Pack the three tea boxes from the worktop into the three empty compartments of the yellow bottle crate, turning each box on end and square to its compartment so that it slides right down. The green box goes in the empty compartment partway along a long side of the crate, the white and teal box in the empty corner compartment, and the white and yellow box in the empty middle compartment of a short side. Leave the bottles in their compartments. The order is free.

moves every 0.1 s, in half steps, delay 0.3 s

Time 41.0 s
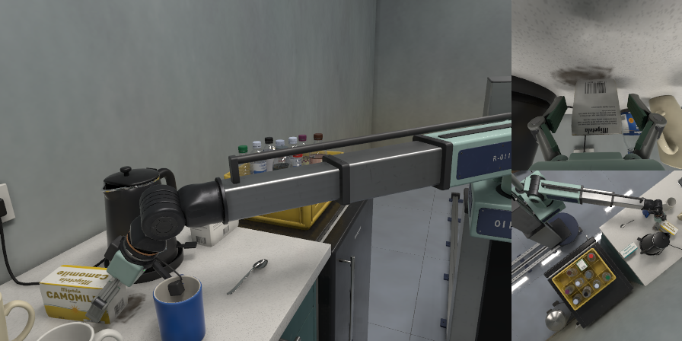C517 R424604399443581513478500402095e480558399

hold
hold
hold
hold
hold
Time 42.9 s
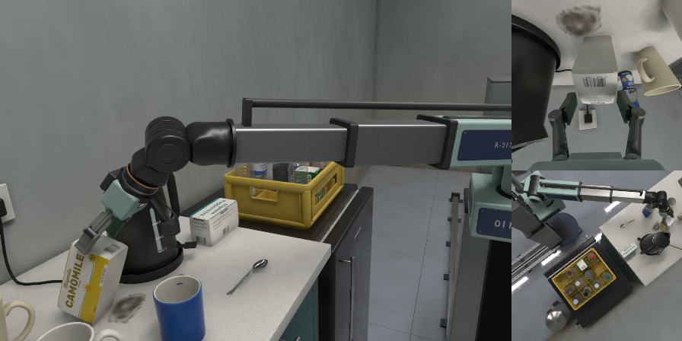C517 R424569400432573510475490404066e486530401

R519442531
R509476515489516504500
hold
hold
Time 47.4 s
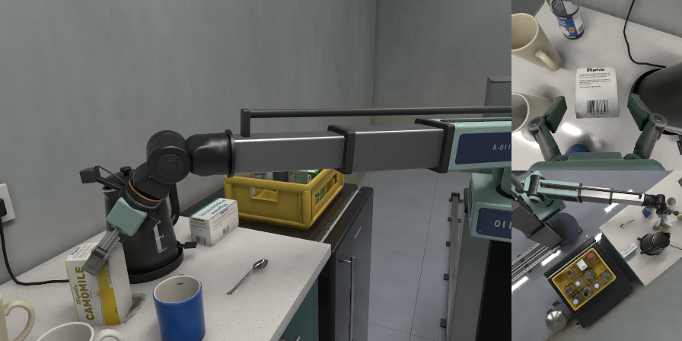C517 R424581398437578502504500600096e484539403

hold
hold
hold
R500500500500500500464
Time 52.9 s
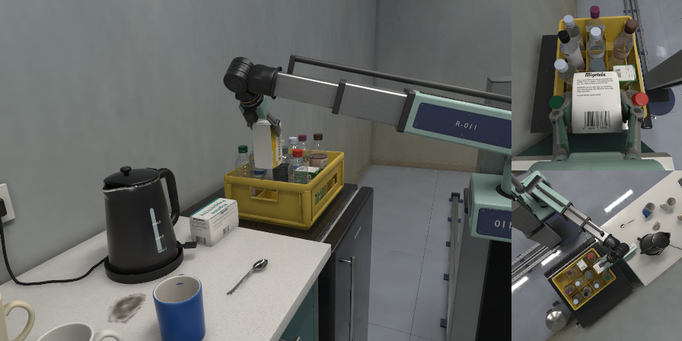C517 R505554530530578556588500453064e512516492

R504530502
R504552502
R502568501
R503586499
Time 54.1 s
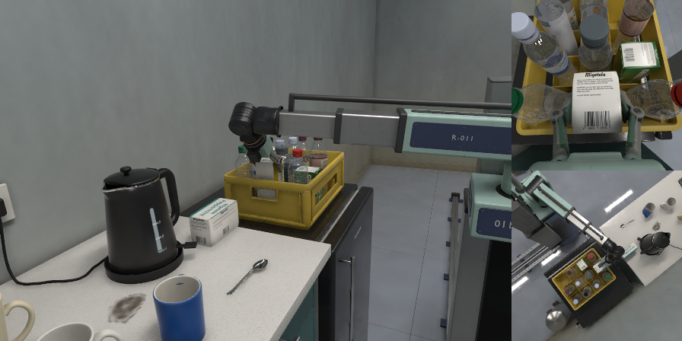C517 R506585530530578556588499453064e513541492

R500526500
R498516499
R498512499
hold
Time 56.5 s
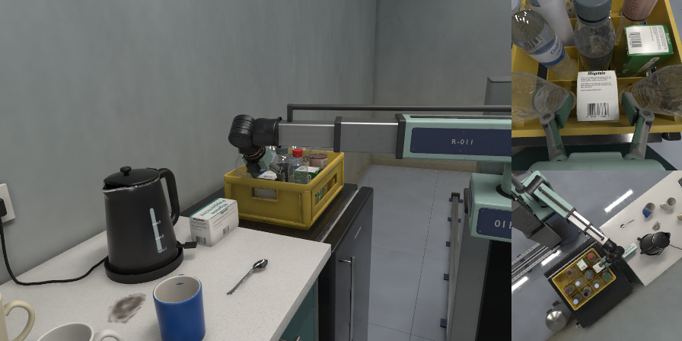C517 R504589528530578555588500453080e512548491

R445450432436502535500
R446460434428502538500
R445468436425500541500
R444478435425500541500
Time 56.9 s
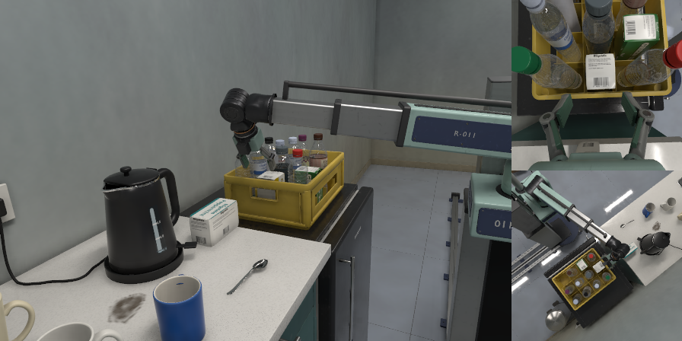C517 R496577518521589540588500453080e508532488

R444486435425500541500
R444500440428502538500
R447514448433502536500
R452530455445502530500
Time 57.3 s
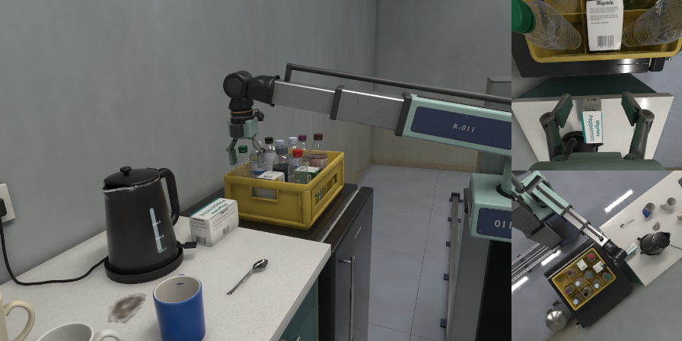C517 R488572507500600500588500453080e510521498

R460542462459502523500
R469546471473502516500
R479544479
R488530488494500504500
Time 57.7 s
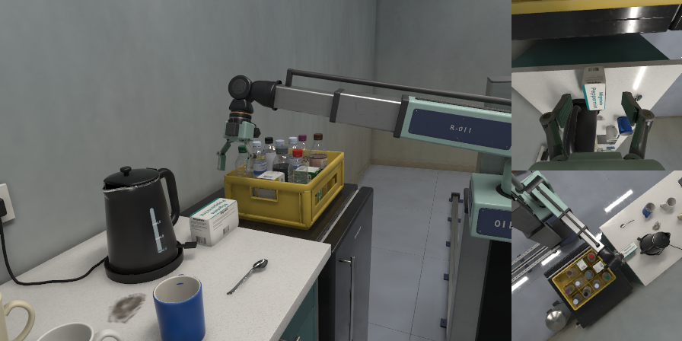C517 R479575498482593467588500453080e512525508

hold
R499508497
hold
hold
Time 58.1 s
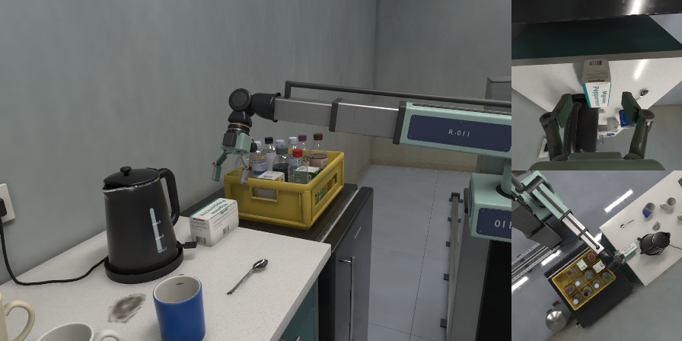C517 R476581495478588459588500452080e512533509

hold
R499518497500500500516
R496540494
R492566488
R490584483
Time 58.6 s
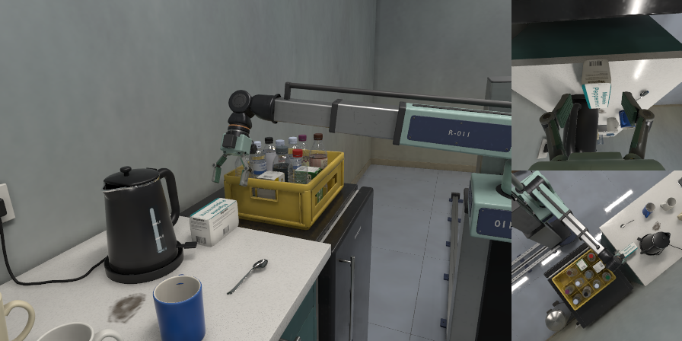C517 R476582495478588459588500452080e512534509

R489588480
R489582480
R491564485
R496548489
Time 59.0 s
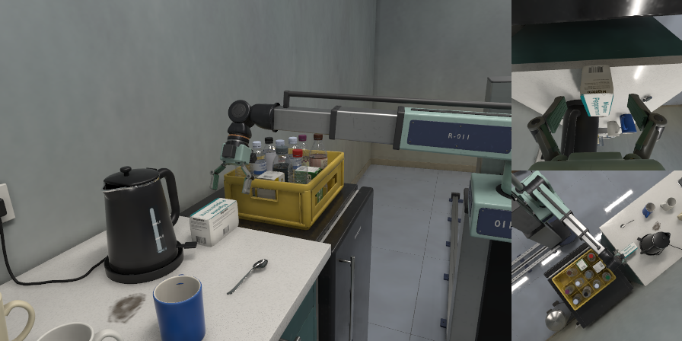C517 R475590493478588459588500452096e511542508

R496532494
R498522495
hold
hold
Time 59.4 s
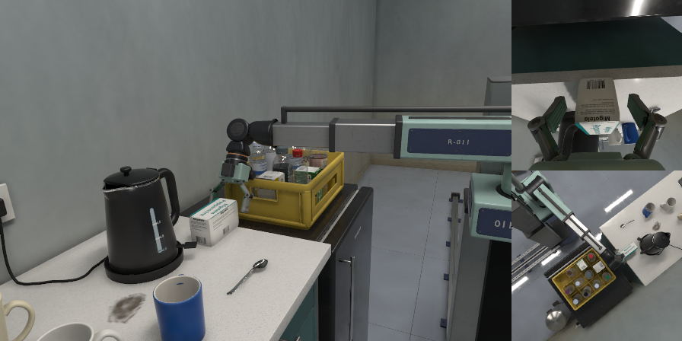C517 R473602490478588459588500452096e510552506

hold
hold
R500500500500500500464
hold
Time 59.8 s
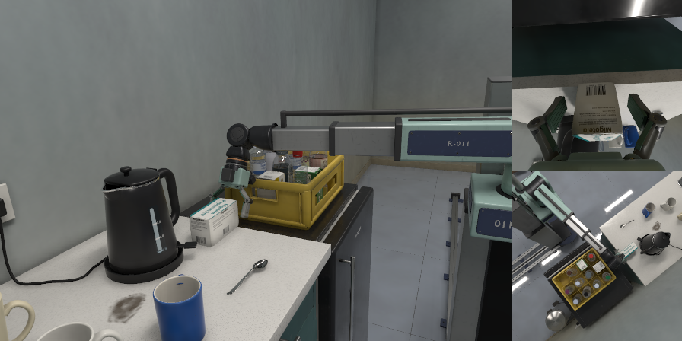C517 R473605490478588459588500452096e509554505

hold
hold
hold
hold
hold
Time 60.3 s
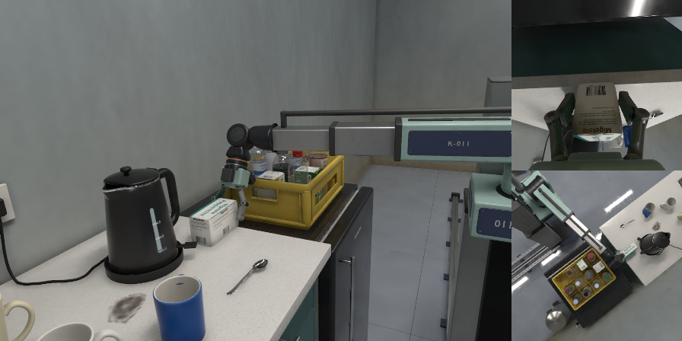C517 R473605490478588459588500452065e509554505

hold
R502482501
R503458503
R512424508504496502500
R524398515507494503500
R539374526513490506500
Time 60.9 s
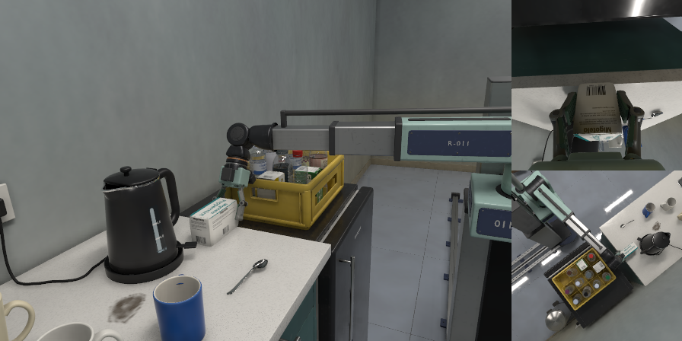C517 R473603490478588459588500452064e509554505

R551362534521484507500
R560358542529478509500
R562360548535474509500
R566366554541470512500
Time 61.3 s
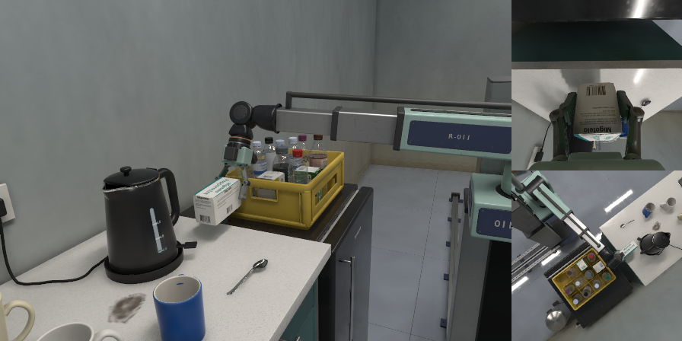C517 R477587493478590463590504456064e512541505

R570370560544466513500
R575378567548464515500
R578384575548464515500
R581392583548464515500
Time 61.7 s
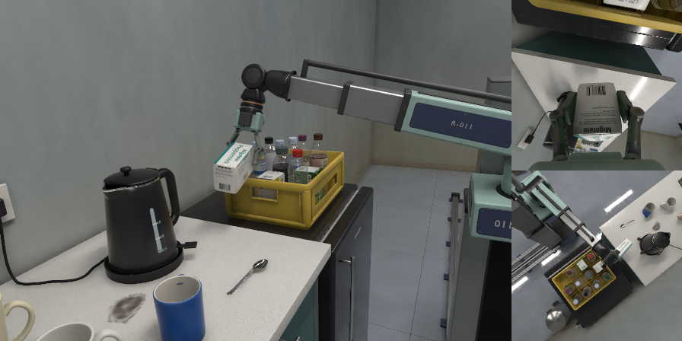C517 R487564501476595478594517472064e522519505

R583398588549464513500
R585406593551464514500
R587412598551464514500
R590420602550464516500
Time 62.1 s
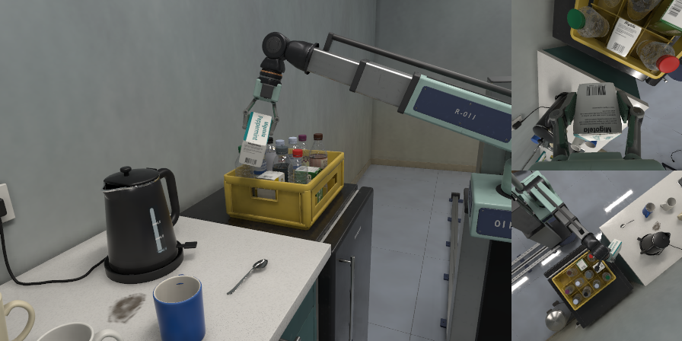C517 R500546513471596498596529498064e536502504

R591426604548464515500
R593432610548464515500
R592438612551464514500
R594444612551464514500
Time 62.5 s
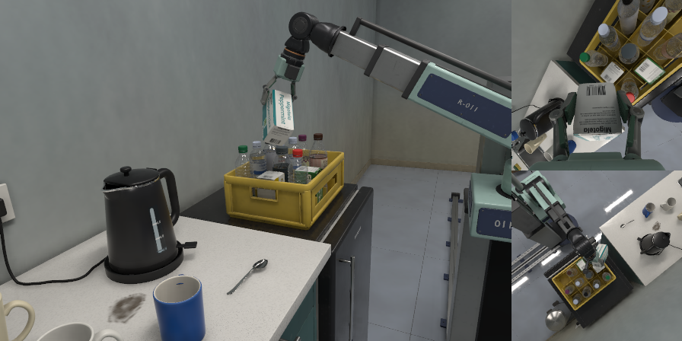C517 R514531529461590518590534526064e553492507

R596448613551464514500
R597456616550464516500
R598466619550466516500
R597482620550466516500
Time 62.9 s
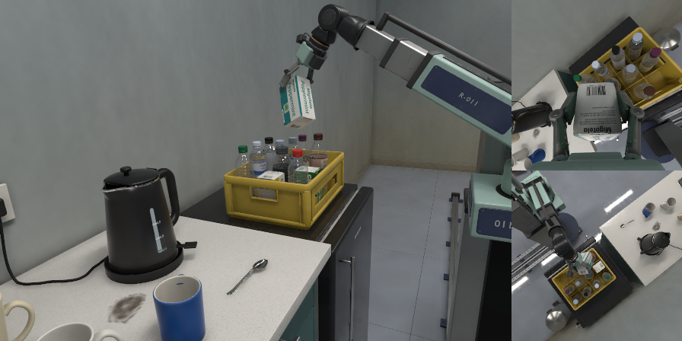C517 R529521547449580532579530553064e573489515

R596502618548466515500
R588538607544468513500
R577576592541472512500
R556606565533478508500
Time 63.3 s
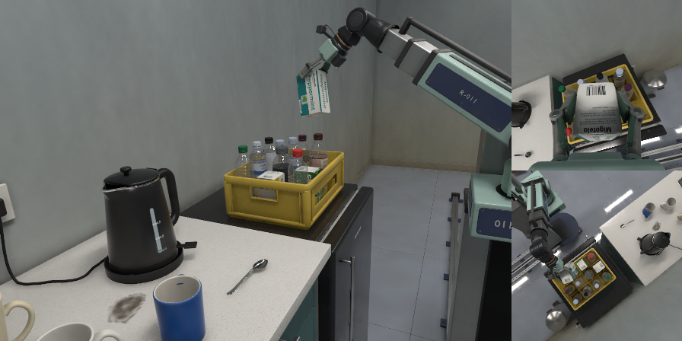C517 R545517566435565540564519574064e593492525

R537622541525484507500
R520620520518490504500
R507610508510494502500
R504588502504496500500
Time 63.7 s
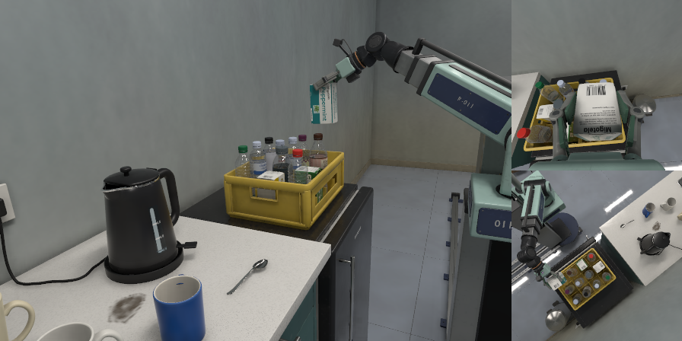C517 R556529580424551541551505586064e610507536

R501566498
R501542498
hold
R500508500500500500500
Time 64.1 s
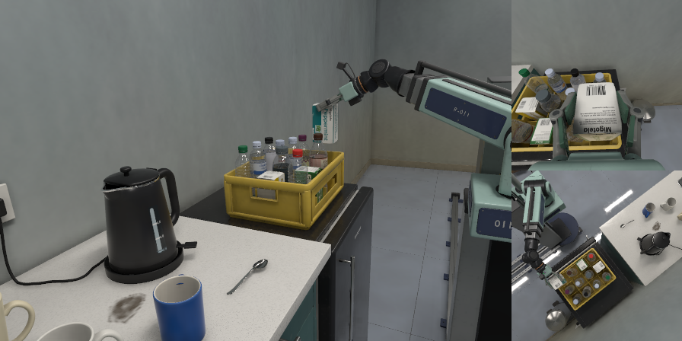C517 R558546582422547541547501588064e614524537

hold
hold
hold
R501514498
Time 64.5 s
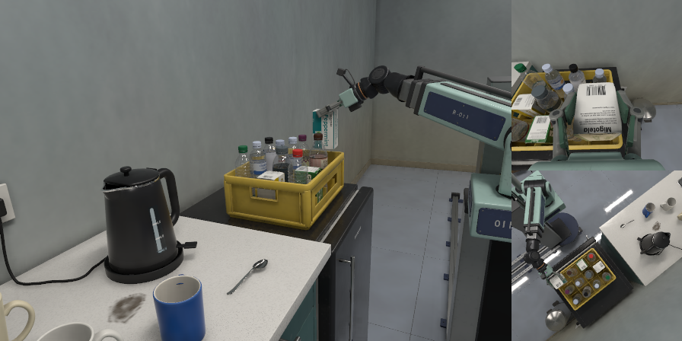C517 R558549582422547541547500588064e614529537

R502530496
R502552496
R501568498
R501586498
R501600498
